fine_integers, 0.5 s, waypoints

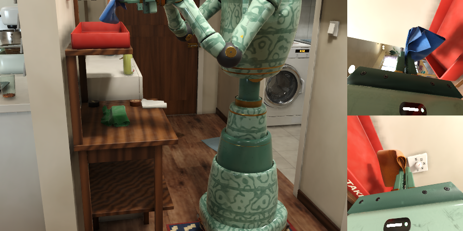R 585 -71 1310, 100 1 -7, 7 -1 100, 4. L 587 188 1309, 100 0 -7, -7 -1 -100, 4. Base. Camera 664 1569 1324, -18 -93 -31, -98 19 0
58465,-7059,131017,12618,12662,11894,441,58695,18795,130911,-12680,12555,-11803,444,0,0,0

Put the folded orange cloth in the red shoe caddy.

58441,-7055,130987,12620,12661,11894,0,58677,18799,130921,-12675,12554,-11804,0,4198,-3405,-1
